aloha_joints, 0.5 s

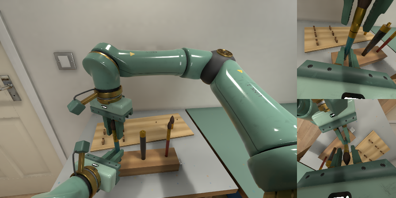R joints 131 37 -98 105 -105 111 -86, 499 -152 989, 1 1 -100, 89 45 2, 28. L joints 77 16 -81 116 32 -58 -112, 496 -149 903, 51 -79 -35, -84 -54 1, 14. Torso joints 193. Base. Head -38 27. Camera 206 -57 1254, 70 -55 -46, -61 -79 0
[1.350, 0.281, -1.415, 2.025, 0.552, -1.008, -1.948, 0.13, 2.279, 0.650, -1.717, 1.840, -1.841, 1.932, -1.500, 0.25, 0.193, 0.000, 0.000, 0.000, -0.662, 0.472]

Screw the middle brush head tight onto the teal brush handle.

[1.351, 0.282, -1.415, 2.025, 0.553, -1.010, -1.947, 0.00, 2.333, 0.643, -1.784, 1.839, -1.776, 1.869, -2.638, 0.25, 0.193, 0.000, 0.000, 0.000, -0.660, 0.472]
